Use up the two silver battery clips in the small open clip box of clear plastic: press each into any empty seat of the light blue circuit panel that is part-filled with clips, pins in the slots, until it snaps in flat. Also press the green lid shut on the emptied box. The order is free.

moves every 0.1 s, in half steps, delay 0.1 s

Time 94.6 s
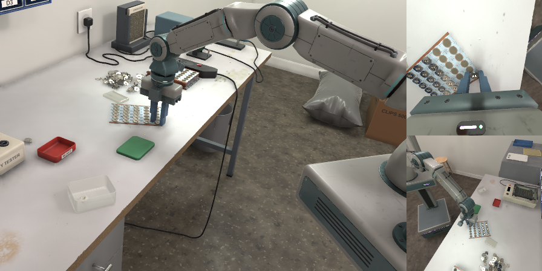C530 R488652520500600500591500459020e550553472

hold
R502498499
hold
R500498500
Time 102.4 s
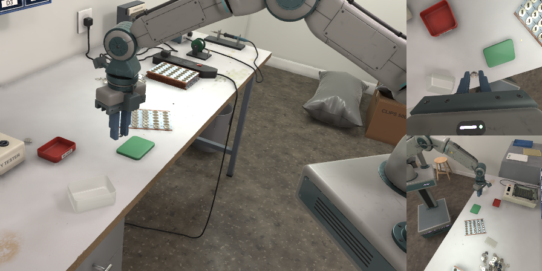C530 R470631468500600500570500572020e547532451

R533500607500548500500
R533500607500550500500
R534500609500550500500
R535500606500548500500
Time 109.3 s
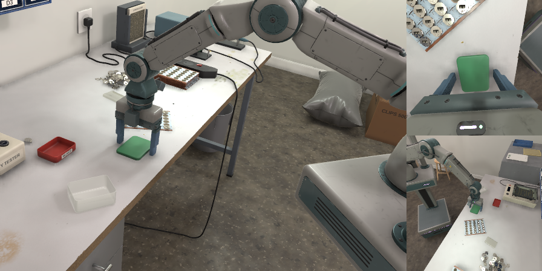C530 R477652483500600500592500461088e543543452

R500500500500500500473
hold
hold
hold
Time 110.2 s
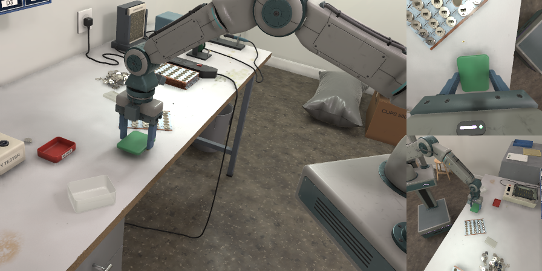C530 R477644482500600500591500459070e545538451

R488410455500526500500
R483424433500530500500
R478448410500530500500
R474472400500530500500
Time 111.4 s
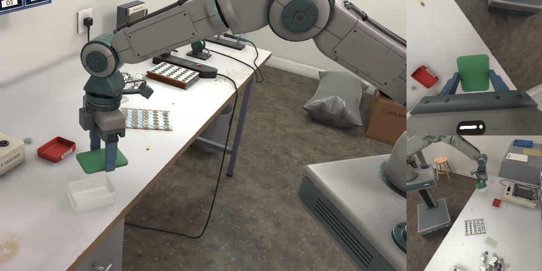C530 R464630430501600500553500415070e542533418

R496520491
hold
hold
hold
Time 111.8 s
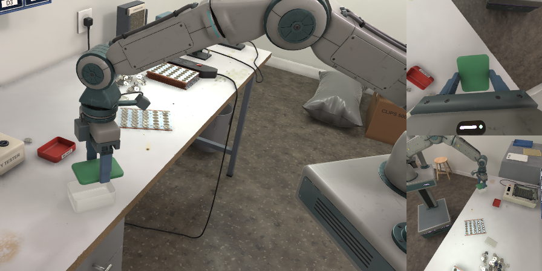C530 R463633429500600500552500414070e541535417

hold
R494518494500502500500
R486534490
R485546491
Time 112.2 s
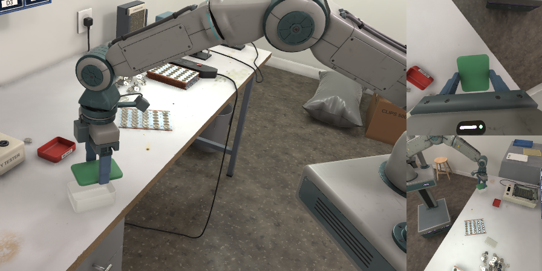C530 R462636428500600500551500414070e540538417

R490540495
R497532499
R500524500
R500520500
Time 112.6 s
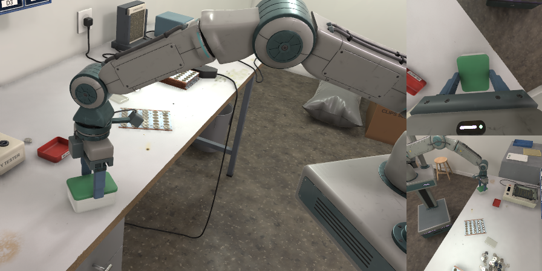C530 R461643427500600500551500414070e538544417

R500520500
R500522500
R500528500
R503530501
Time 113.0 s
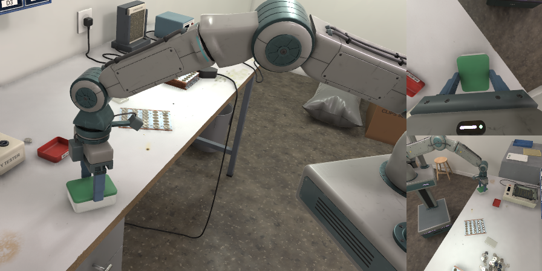C530 R461645427499600500551501414070e538545417

R501524502
R501512502499500498500
R503498501
R503496501
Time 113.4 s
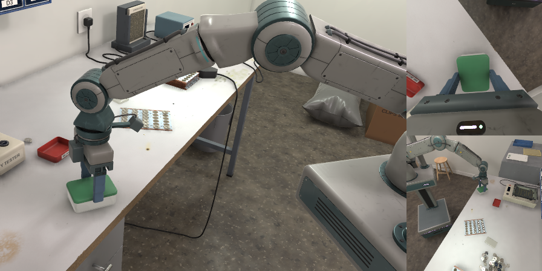C530 R461645427499600500551500414070e538544417

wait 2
R500498500
hold
R500498500
hold
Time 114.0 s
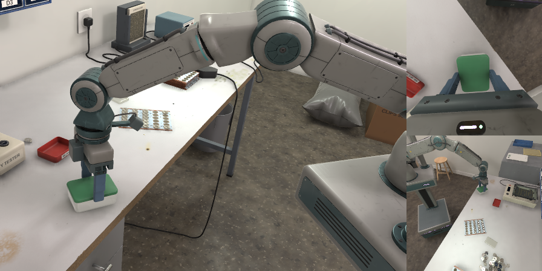C530 R461644427500600500551500414070e538544417

R500500500500500500518
hold
hold
hold
R500488500
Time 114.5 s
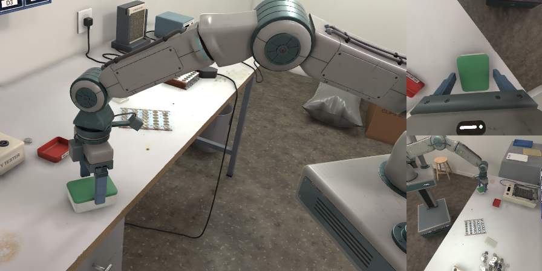C530 R461644427500600500551500414088e538544417

R500468500
R500446500
R501430502
R501430502
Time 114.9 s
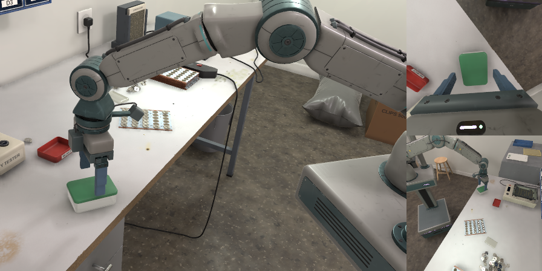C530 R461635427500600500551500414088e540539417

R500444500
R502466499
hold
hold
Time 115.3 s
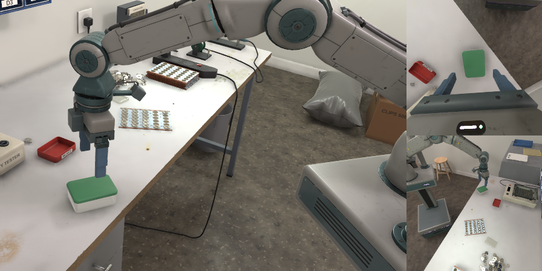C530 R461627427500600500551500414088e542534417

R500500500
hold
hold
hold
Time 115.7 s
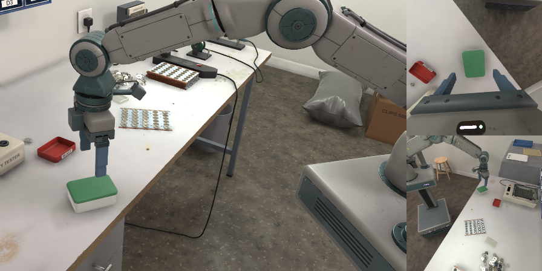C530 R461627427500600500551500414088e541534417

hold
hold
hold
hold
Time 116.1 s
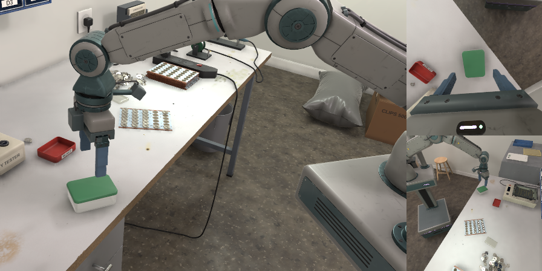C530 R461627427500600500551500414088e541534417

done
